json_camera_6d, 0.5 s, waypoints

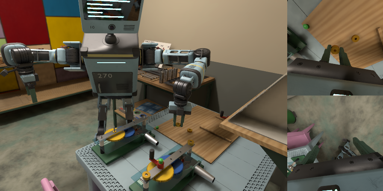R -568 4 900, -2 92 39, -65 -31 69, 110. L 184 153 945, -2 92 40, 99 7 -12, 26. Base. Camera 1308, 2 -92 -40
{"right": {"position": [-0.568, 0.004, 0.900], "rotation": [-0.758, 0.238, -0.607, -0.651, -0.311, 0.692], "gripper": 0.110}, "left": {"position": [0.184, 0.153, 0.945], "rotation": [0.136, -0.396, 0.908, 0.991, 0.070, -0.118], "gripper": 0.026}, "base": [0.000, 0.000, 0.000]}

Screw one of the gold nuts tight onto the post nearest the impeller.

{"right": {"position": [-0.568, 0.005, 0.900], "rotation": [-0.758, 0.238, -0.607, -0.651, -0.311, 0.692], "gripper": 0.110}, "left": {"position": [0.099, 0.113, 0.934], "rotation": [-0.630, -0.328, 0.704, 0.776, -0.240, 0.583], "gripper": 0.016}, "base": [0.000, 0.000, 0.000]}
